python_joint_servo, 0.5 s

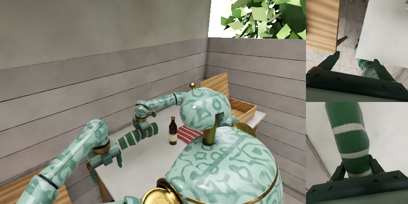R joints 114 13 -103 79 -113 94 -52, 576 -35 205, 20 1 -98, -98 1 -20, 62. L joints 128 66 -91 129 159 -126 111, 359 270 294, 0 -1 -100, 1 -100 1, 100. Torso joints 282. Base. Camera -129 394 827, 71 -55 -44, -63 -77 -5
right.servo_j([1.995, 0.222, -1.789, 1.384, -1.970, 1.640, -0.908])
right.gripper.move(0.062)
left.servo_j([2.226, 1.150, -1.584, 2.247, 2.784, -2.206, 1.935])
left.gripper.move(0.100)
torso.move(0.282)
base.move(0.000, 0.000, 0.000)

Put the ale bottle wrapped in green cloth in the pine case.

right.servo_j([2.253, 0.471, -1.704, 1.819, -1.876, 1.833, -0.819])
right.gripper.move(0.052)
left.servo_j([2.227, 1.150, -1.584, 2.249, 2.783, -2.205, 1.937])
